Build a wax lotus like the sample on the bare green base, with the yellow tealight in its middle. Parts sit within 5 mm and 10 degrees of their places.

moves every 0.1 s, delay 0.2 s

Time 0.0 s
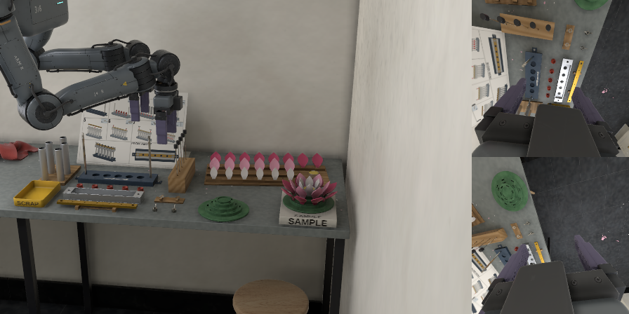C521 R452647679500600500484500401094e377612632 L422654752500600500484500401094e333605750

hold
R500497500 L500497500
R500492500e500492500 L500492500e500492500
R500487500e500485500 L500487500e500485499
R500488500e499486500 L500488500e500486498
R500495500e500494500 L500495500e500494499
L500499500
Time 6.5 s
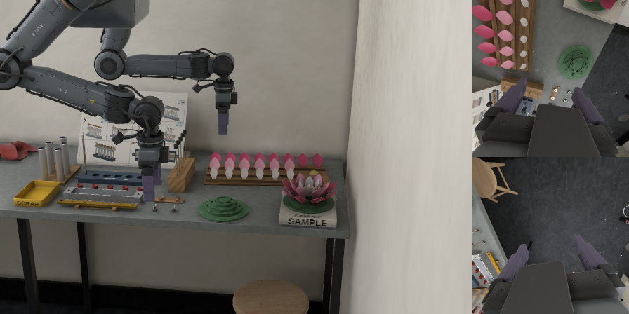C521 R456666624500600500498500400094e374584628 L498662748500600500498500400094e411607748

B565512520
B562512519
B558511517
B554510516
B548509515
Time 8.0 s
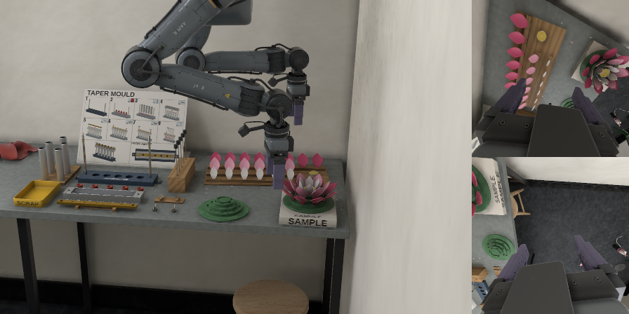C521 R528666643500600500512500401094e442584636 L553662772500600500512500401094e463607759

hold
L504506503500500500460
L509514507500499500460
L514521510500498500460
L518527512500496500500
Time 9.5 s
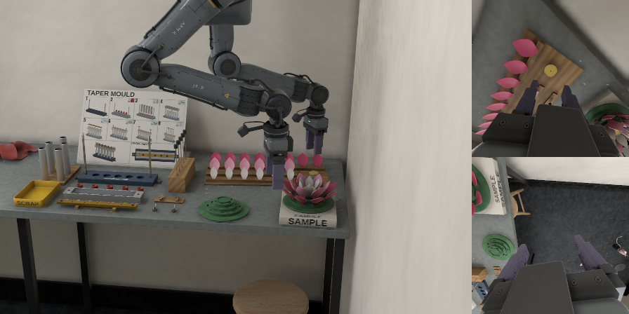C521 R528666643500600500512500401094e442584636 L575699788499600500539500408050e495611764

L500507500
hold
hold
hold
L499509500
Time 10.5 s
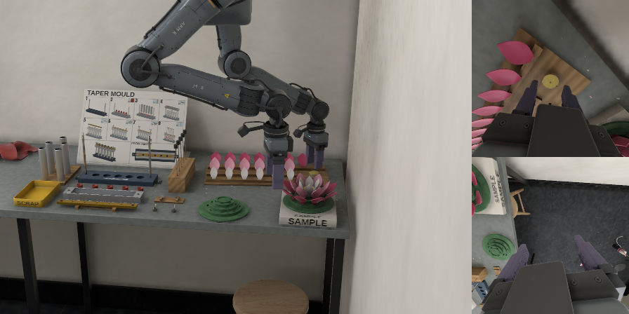C521 R528666643500600500512500401094e442584636 L575714788500600500541500409050e502610766

L500512500
L500508500
L500504500
hold
hold
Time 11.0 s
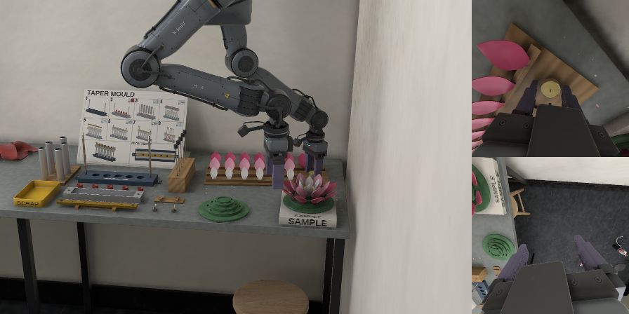C521 R528666643500600500512500401094e442584636 L575720788500600500541500409050e507609768

hold
hold
hold
L500500500500500500481
hold
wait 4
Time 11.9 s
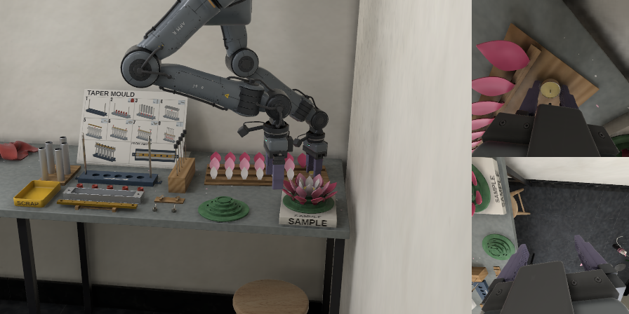C521 R528666643500600500512500401094e442584636 L575720788500600500541500409037e507609768

L500496500
L500488500
L500479499
L499470499
L494465494
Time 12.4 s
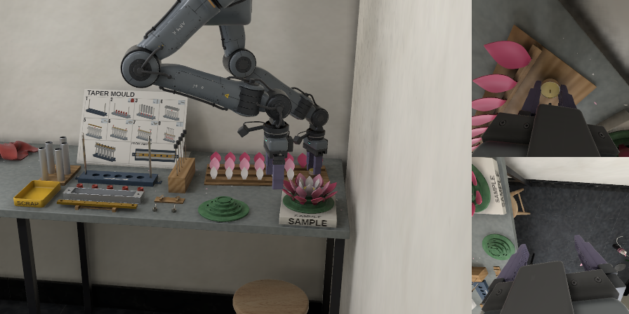C521 R528666643500600500512500401094e442584636 L575714788500600500541500409037e502610766

L486465485
L476474475501501500500
L469488467502502500500
L465498462502502501500
L465501461502502501500
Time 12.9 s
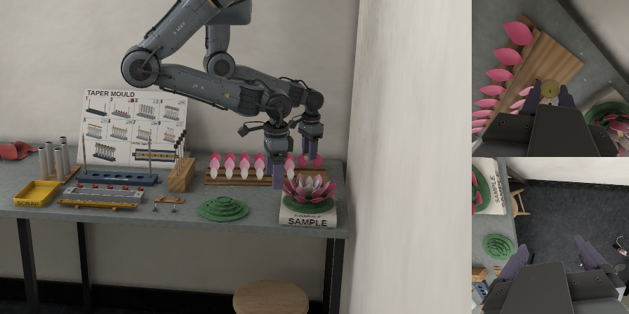C521 R528666643500600500512500401094e442584636 L566699778500600502539502408037e483611761

L465500461502502500500
L464500462501502500500
L464500462501502500500
L464500463
L462501465
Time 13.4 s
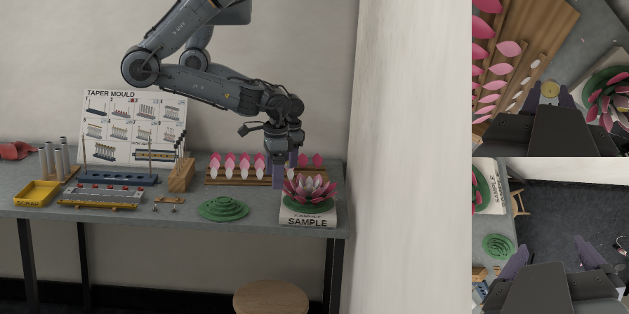C521 R528666643500600500512500401094e442584636 L546699757500600505536505407037e465607763

L461501466
L460500467
L459500468499499500500
L459500468498498500500
L458500469498498500500
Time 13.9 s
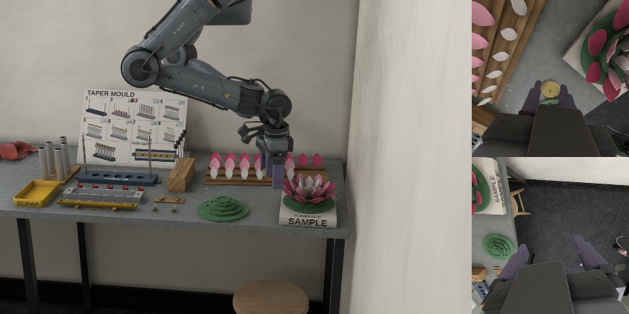C521 R528666643500600500512500401094e442584636 L524700738500600505536505407037e452602765

L458500470498498500500
L458500471498498500500
L461501472498498500500
L465502475498498500500e487491494
L472505479
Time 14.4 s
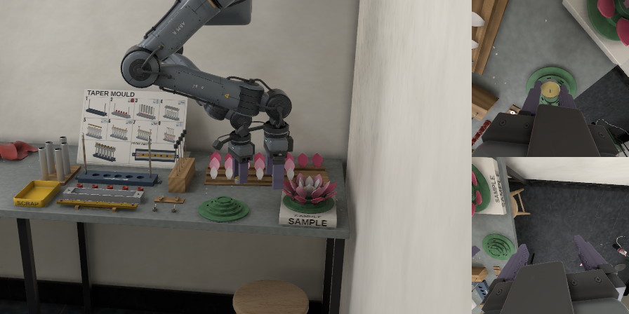C521 R528666643500600500512500401094e442584636 L502700722500600501540501408037e441596761

L480510484
L488513489
L495514496
L500510500
L501504500
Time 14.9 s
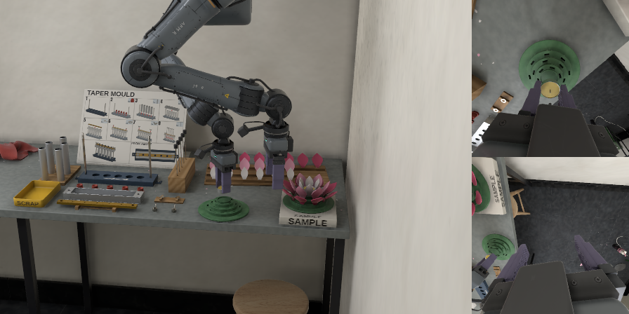C521 R528666643500600500512500401094e442584636 L492706714500600501541500409037e440595758

hold
hold
hold
L500505502
L500510503
L501510503
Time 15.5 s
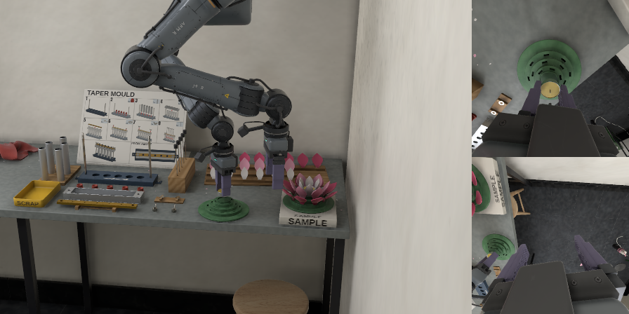C521 R528666643500600500512500401094e442584636 L492707715500600500541500409037e440595757

L500508501
L500506500
L500504500
hold
hold
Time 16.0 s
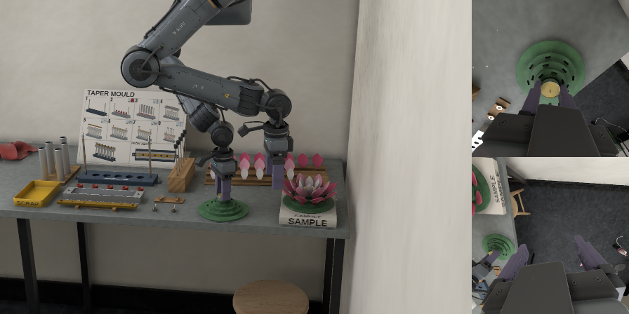C521 R528666643500600500512500401094e442584636 L492712715500600500541500409037e442596756

hold
L500500500500499500510
L500500500500499500509
hold
hold
hold
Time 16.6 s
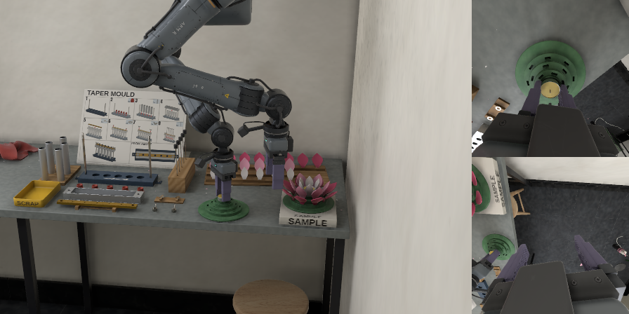C521 R528666643500600500512500401094e442584636 L492712715500600500541500409037e442596756

hold
L500495500
L500487500
L500478503
L499471508
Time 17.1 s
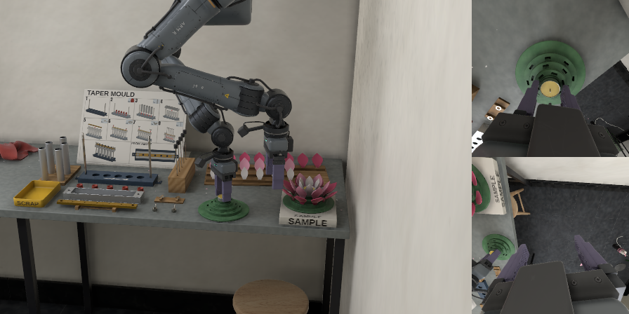C521 R528666643500600500512500401094e442584636 L492710715500600500541500409046e441596757

L498474519
L497485537500498501500
L497494550500495501500
L497498553500493500500
L497500552500491500500
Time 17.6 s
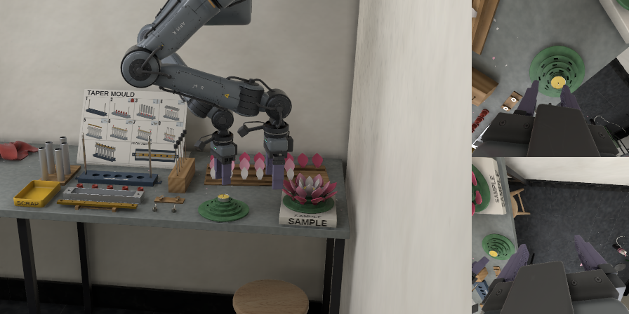C521 R528666643500600500512500401094e442584636 L491699727499600500544500410046e432589767

L497500552500488500500
L497500553500484500500
L497500552500480501500
L496501552500476501500
L495500552500473500500e499499480
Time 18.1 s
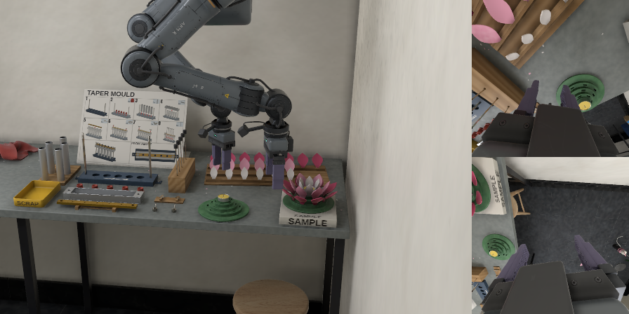C521 R528666643500600500512500401094e442584636 L489698759499600500567501426046e424581767

L494500552500471500500
L494500553500472500500
L494500552499474500500
L493500551499477500500
L494501548500480500500
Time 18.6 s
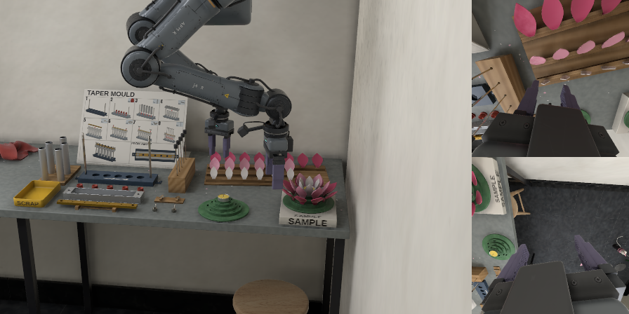C521 R528666643500600500512500401094e442584636 L487698785499600499594501465046e428584757

L495502544500483500500
L496505537500488500500
L497508530500492500500
L498511519500496500500
L499512509
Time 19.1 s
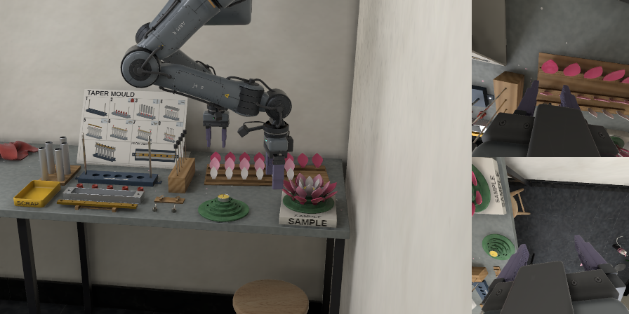C521 R528666643500600500512500401094e442584636 L483700809500600498600500496046e436592761

L499510502
L500505500501500500500
hold
hold
hold
